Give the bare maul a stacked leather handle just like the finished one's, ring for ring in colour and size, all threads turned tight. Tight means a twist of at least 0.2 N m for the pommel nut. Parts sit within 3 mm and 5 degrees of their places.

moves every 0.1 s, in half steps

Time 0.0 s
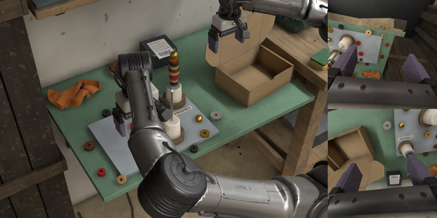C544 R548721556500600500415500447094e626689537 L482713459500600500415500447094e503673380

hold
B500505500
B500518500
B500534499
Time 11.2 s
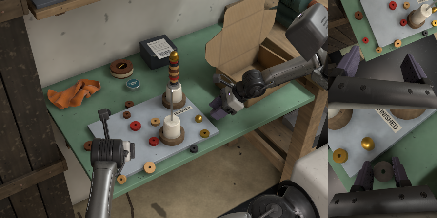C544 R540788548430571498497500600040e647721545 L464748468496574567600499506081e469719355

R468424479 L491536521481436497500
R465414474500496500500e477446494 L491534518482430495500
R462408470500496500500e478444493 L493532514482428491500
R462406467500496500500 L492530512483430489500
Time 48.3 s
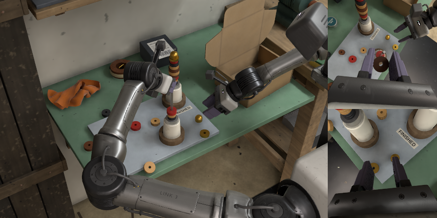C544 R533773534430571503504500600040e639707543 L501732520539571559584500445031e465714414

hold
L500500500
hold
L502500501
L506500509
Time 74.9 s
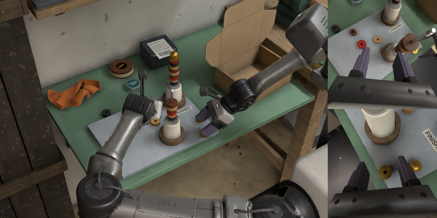C544 R529782524431571489484500599060e631709541 L487753516518567572597500475049e463716403

L483532547506552499500e509564552
L491536554504558498500e518576570
R499500502 L499548562504564498500
L510558564505568496500
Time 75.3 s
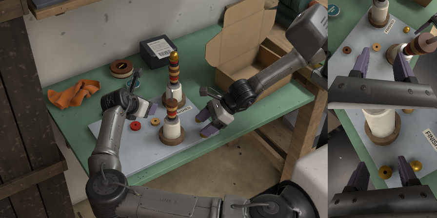C544 R529783524431571489484500599060e630709541 L484761528547565559578499438049e467731418

L519566558505564496500
L523572549504556498500
L524570533503542499500
L520562521503528499500
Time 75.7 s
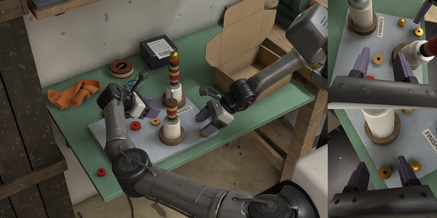C544 R528782524431571489484500599060e630708541 L488773537568562539550499413049e481740443

L511546509500514500500
L505526503500506500500
L502510501
hold
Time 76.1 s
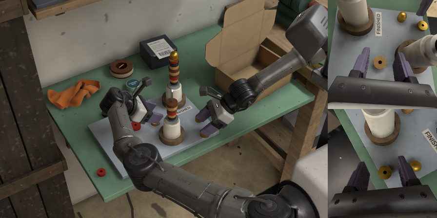C544 R528782524431571489484500599060e630708541 L491782539572561532541500409049e485743448

hold
hold
L500504500499500502497
L502506501
L503512502
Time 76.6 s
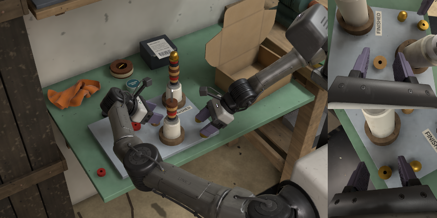C544 R528782524431571489484500599060e630708541 L491782539572562532541500409049e486743448

L502518501
L500524500
L500526500
L500522500
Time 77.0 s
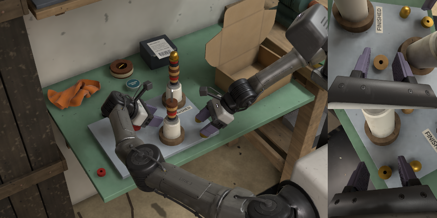C544 R528782524431571489484500599060e630708541 L491787539572562532541500409046e487745449

L502514501
L500506500
hold
hold
L500500500500500500460
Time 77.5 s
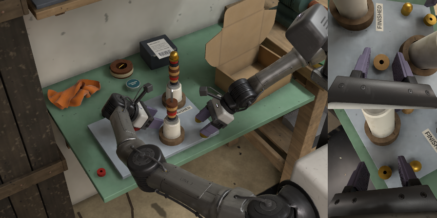C544 R528782524431571489484500599060e630708541 L492789539572562532541500409046e488746450

L500500500500500500460
L500500500500500500460
hold
hold
L500500500500500500461
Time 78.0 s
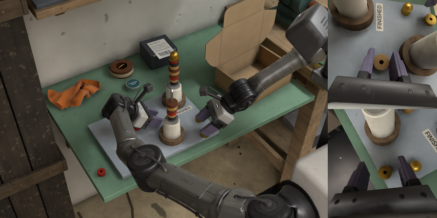C544 R528782524431571489484500599060e630708541 L492789539572562532541500409031e488746450

hold
hold
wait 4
L498490499500498500500
L497476498500496500500
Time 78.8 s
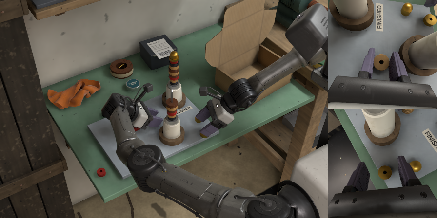C544 R529782524431571489484500599060e630708541 L492789539572562532541500409031e487746449

L491454492500492500500
L488434485500488500500
L483414474500480500500
L483404467501474498500
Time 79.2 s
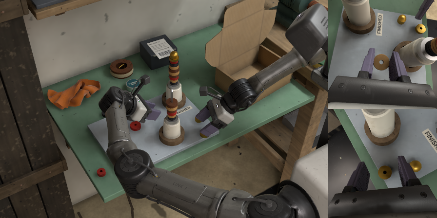C544 R529782524431571489484500599060e630708541 L490778537569562537547500412031e478741439

L489400462501468498500
L496398459500466500500e450444413
L504400457500466500500
R500500500 L512400457501466498500
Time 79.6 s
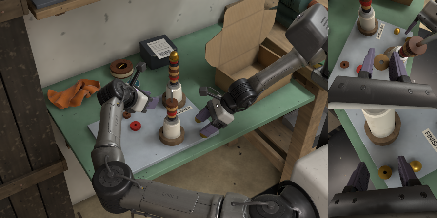C544 R528782524431571489484500599060e630708541 L488754528556562554569500428031e468730421

L523406458501470498500
L534412460500474500500
L543430468498480499500
L548450479498488499500
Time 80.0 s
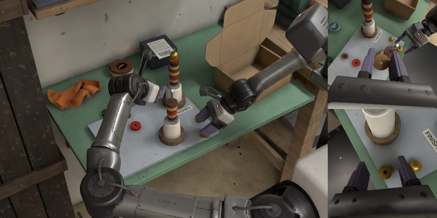C544 R528782524431571489484500599060e630709541 L494736520545562565582500443031e464719409

L540474491500494500500
L528488497
L514496500
hold
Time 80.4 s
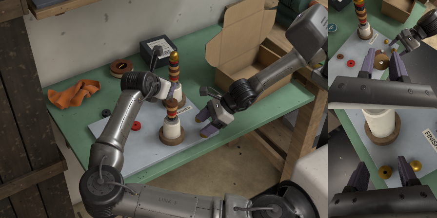C544 R529782524431571489484500599060e630709541 L501732518543562566584501445031e464716409

hold
L507500512
L514500522
L519502525
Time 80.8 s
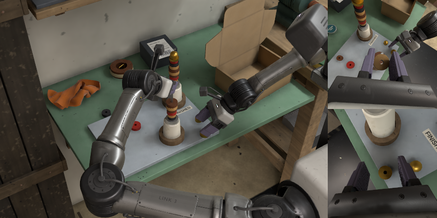C544 R528782524431571489484500599060e630709541 L502732520543562566584500445031e464716411

L516504523e506492523
L512506515
L506506509
L502512504
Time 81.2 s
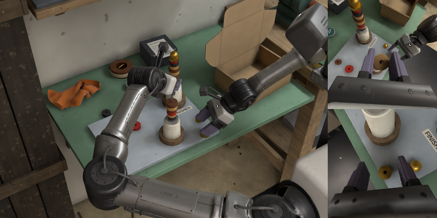C544 R529782524431571489484500599060e630708541 L505733524543562566584501445031e465716415

L500518500
L500524500
L500526500
L500518500
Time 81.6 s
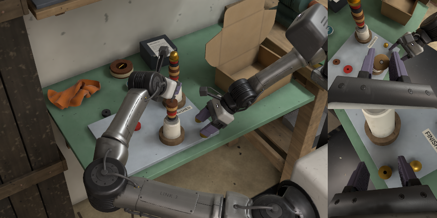C544 R529782524431571489484500599060e630709541 L505738524543562566584500445031e465718415

hold
hold
L500508500
L500518500
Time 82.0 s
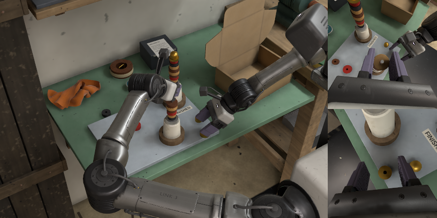C544 R529782524431571489484500599060e630708541 L505740524543562566584501445031e465718415

L500532500
L500540500
L500536500
L500526500
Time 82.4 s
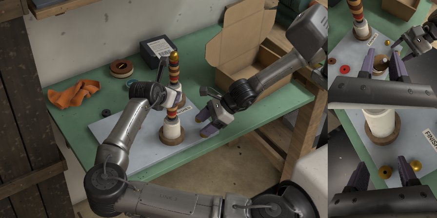C544 R529782524431571489484500599060e630708541 L505747524543562566584501445031e465722415

L500514500
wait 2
L500500500500500500528
L500502500
hold
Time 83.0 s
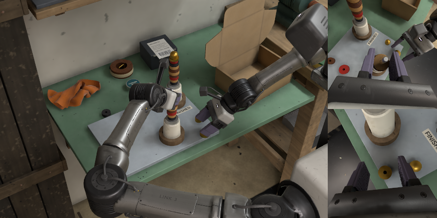C544 R529782524431571489484500599060e630708541 L505748524543562566584500445033e465723414

hold
hold
L498498499
L494492491500498500500
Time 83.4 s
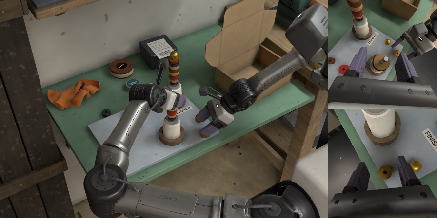C544 R529782524431571489484500599060e630709541 L505748524543562566584500445059e465723414

L485484483500496500500
L467480473498490499500
L446484469497484501500
L426500474497478501500
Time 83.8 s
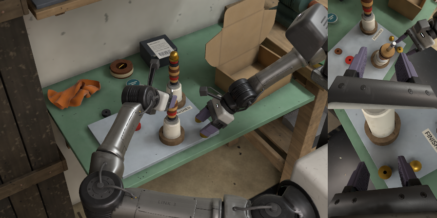C544 R529782524431571489484500599060e630708541 L496745518537563569588500453059e464721408

L413518490497472501500e493496467
L408532508496466502500e499496487
L410540524496462502500e499498504
L419544535496460502500
